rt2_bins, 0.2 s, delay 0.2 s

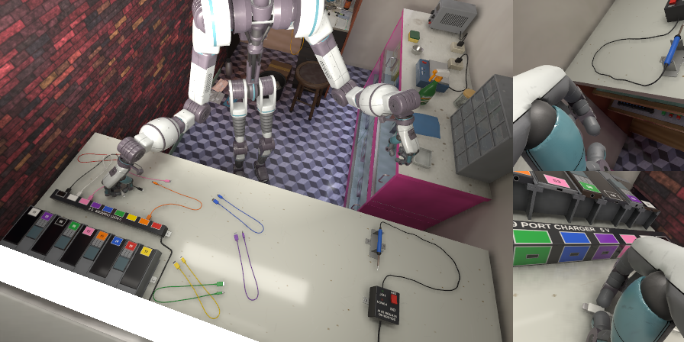R 449 -729 -2, 12 -4 -99, 27 -96 7, 0, tips 25 45 132, 27 72 135, 9 54 89. L 621 482 202, 0 1 -100, -94 -34 -1, 2, tips 24 -42 133, 27 -75 135, 9 -54 93. Base. Camera 1068 -282 1102, -48 15 -86, 22 97 5

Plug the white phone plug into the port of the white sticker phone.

0 128 128 128 128 128 128 254 128 128 128 128 127 128 128 128 126 128 128 128 128 128 128 250 128 128 128 128 128 128 128 128 128 128 128 128
